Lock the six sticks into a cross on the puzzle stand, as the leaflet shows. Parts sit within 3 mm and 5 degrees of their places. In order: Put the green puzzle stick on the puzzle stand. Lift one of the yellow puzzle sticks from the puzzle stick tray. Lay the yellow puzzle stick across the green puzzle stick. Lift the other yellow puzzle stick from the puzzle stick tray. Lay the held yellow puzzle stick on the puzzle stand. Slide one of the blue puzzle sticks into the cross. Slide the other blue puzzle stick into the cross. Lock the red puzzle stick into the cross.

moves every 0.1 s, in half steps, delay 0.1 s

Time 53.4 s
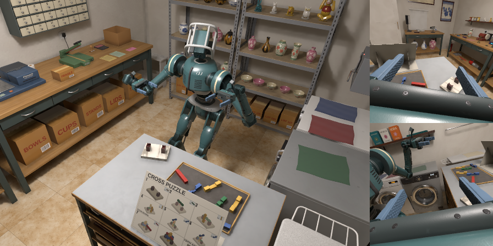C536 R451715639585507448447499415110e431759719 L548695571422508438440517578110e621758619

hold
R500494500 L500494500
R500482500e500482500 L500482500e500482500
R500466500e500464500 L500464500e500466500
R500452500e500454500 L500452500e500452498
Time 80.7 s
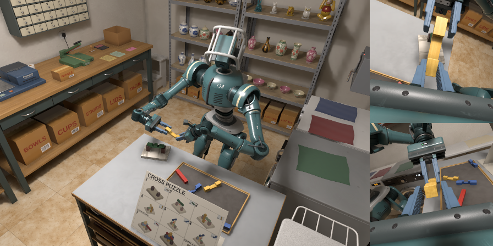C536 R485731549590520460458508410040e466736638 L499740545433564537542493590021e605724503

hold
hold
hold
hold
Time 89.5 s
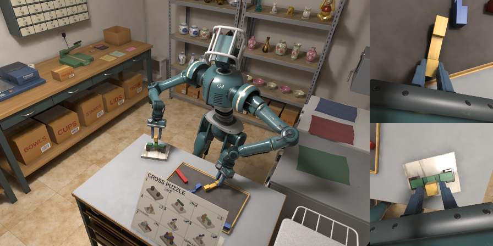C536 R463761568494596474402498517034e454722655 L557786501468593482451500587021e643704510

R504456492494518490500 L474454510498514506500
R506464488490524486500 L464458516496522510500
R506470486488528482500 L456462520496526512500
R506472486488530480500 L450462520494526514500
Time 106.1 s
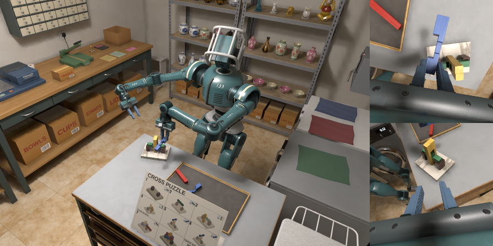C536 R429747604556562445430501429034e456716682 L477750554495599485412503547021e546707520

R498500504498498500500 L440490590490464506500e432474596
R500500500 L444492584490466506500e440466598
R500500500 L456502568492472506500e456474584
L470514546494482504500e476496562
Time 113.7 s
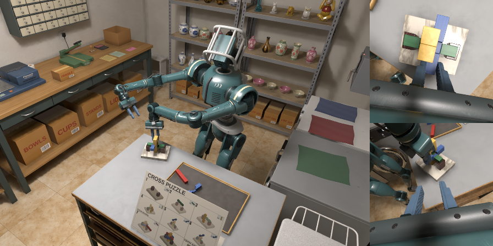C536 R428747605557561445431500428034e458717679 L463771575505596471402510516021e523710550

hold
hold
hold
hold
L500488502
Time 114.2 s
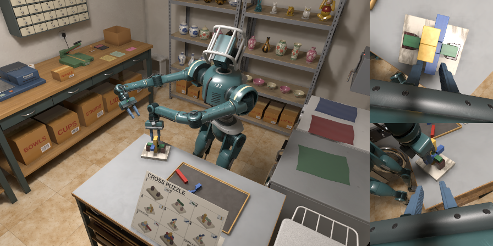C536 R428747605557561445431500428034e458717679 L463771575505596471402511516034e523710550

L502474504
L502452508
L502434510
L502426512
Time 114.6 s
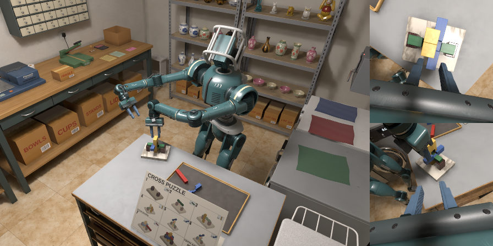C536 R428747605557561445431500428034e458717679 L463764576505596471402510516034e522707549

L504426510502504498500
L508438500502508498500e498454484
L514456486502514496520e504452470
L520480470504522494500
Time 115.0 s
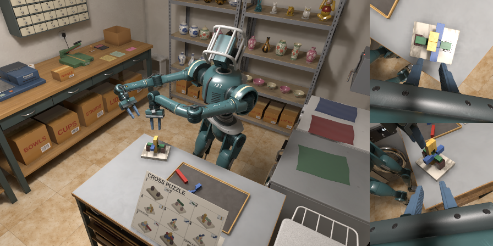C536 R428747605557561445431500428034e458717679 L464750577505596472403511520034e521699547

L526498458506528492500
L530510448506532492500
L530514442506536492500
L530518442506536492500
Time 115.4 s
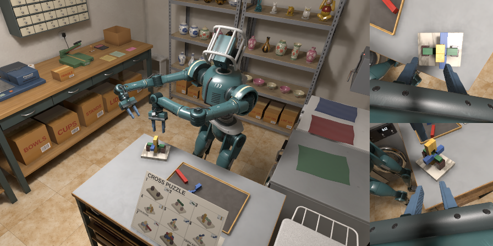C536 R428747605557561445431500428034e458717679 L470750568505597475410515541054e525696536

L532518442506536492500
L532518442506536492500
L532518442506536492500
L532518442506536494500
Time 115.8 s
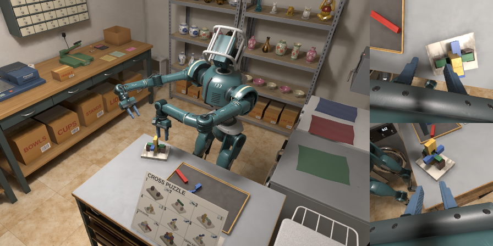C536 R428747605557561445431500428034e458717679 L477753555504597478425518564054e534697523

L532518442506536494500
L532516442506536494500
L530516442506536494500
L530518442506536494500
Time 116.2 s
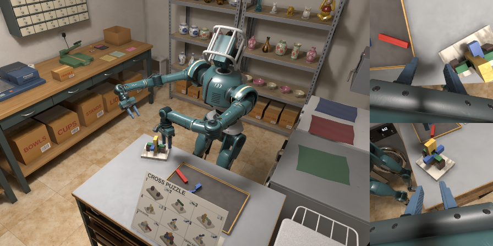C536 R428747605557561445431500428034e458717679 L484757543503598482446517582054e543699513

L530518442506536494500
L532518442504538496500
L532516442504538496500
L532518442506536496500
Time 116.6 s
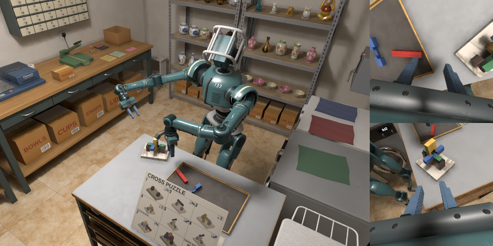C536 R428747605557561445431500428034e458717679 L490761531503599485471515594054e554699505

L530518442506536496500
L532518442504538496500
L532516442504538498500
L532516442506536498500
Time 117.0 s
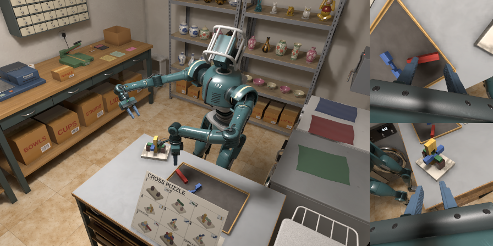C536 R428747605557561445431500428034e458717679 L497765519502599488498512599054e565700499

L530516442506536498500
L530518442504538498500
L532518442504538498500
L532516440504538498500
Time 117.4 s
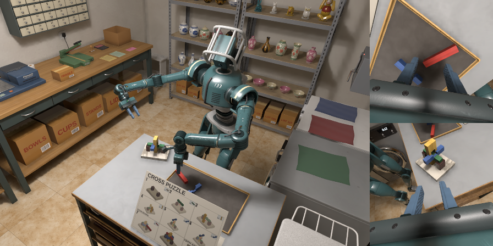C536 R428747605557561445431500428034e458717679 L504768507501600492525507597054e575701496

L530516440504538498500
L532518442504538500500
L532518442504536500500
L532516442504536500500e528498496
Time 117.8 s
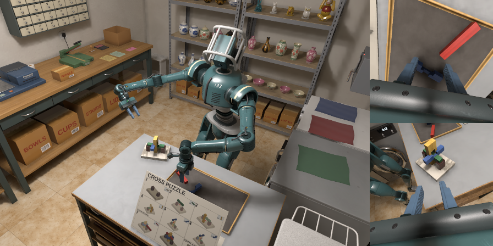C536 R428747605557561445431500428034e458717679 L511772494501600496550503586054e583701494

L530516444504536500500e522492496
L526514450502532500500e520498498
L522512460502526500500
L516508472502518500500
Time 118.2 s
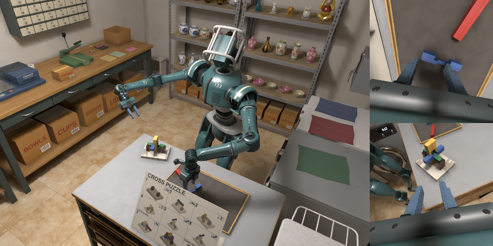C536 R428747605557561445431500428034e458717679 L517775483500600499570501572054e589701494

L508506484502512500500
L502502494
hold
hold
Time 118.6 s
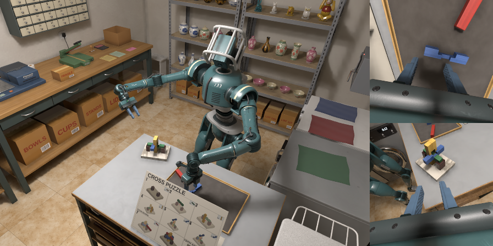C536 R428747605557561445431500428034e458717679 L518776480500600500575500566054e590701494

L500506500
L500516500
L502528502500502500500
L502536502
L500538502
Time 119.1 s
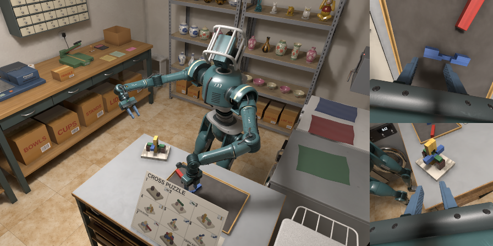C536 R428747605557561445431500428034e458717679 L519779480500600500575500566054e590702494

L500534502
L500524500
L500514500
L500506500
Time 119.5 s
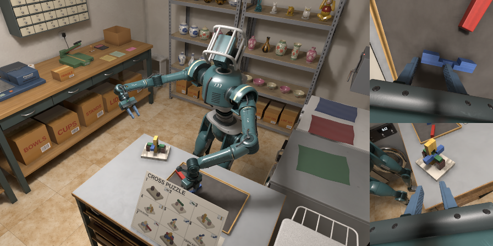C536 R428747605557561445431500428034e458717679 L519786481500600500575500566054e588705494

hold
hold
L500500500500500498460
L500500500500500498460
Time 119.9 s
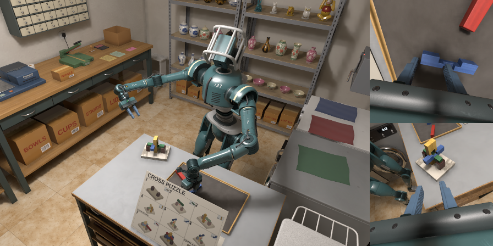C536 R428747605557561445431500428034e458717679 L519787481500600500575500566054e588706495

L498500500500500500460
L500500500500500500490
L500500500500500500490
L500500500500500500490
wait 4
L500490500
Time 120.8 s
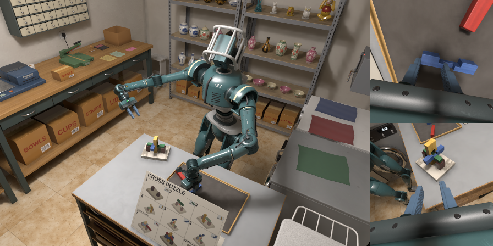C536 R428747605557561445431500428034e458717679 L519787481501600500575499566043e588706495

L500480500
L494464508500498500500
L488454520500496500500
L476452538500490500500
